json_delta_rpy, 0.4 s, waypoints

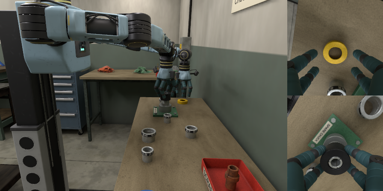R 472 114 98, 0 1 -100, 80 60 0, 31, tips 19 -23 130, 19 24 131, -19 26 131, -19 -25 131. L 598 274 61, 0 0 -100, 24 -97 0, 62, tips 19 39 131, 19 -39 131, -19 -39 131, -19 39 131. Base. Camera 345 -790 351, 2 96 -27, 100 -2 0

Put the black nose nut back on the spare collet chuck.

{"right": {"position": {"x": -0.6, "y": -0.1, "z": 0.1}, "rotation": {"roll": -0.1, "pitch": 0.0, "yaw": -61.1}, "grip": 0.15, "thumb": {"thumb_x": -0.5, "thumb_y": 14.1, "thumb_z": -4.2}, "index": {"index_x": 1.0, "index_y": -24.0, "index_z": -8.9}, "middle": {"middle_x": 1.0, "middle_y": -25.2, "middle_z": -9.0}, "ring": {"ring_x": 1.0, "ring_y": 23.7, "ring_z": -8.9}}, "left": {"position": {"x": -0.3, "y": -0.3, "z": 0.1}, "grip": 0.56, "thumb": {"thumb_x": 0.1, "thumb_y": 0.4, "thumb_z": 0.2}, "index": {"index_x": 0.0, "index_y": -0.1, "index_z": 0.0}, "middle": {"middle_x": 0.0, "middle_y": -0.3, "middle_z": 0.0}, "ring": {"ring_x": 0.0, "ring_y": -0.1, "ring_z": -0.7}}, "base": {"forward": -0.2, "left": -0.2, "turn_left": 0.0}}
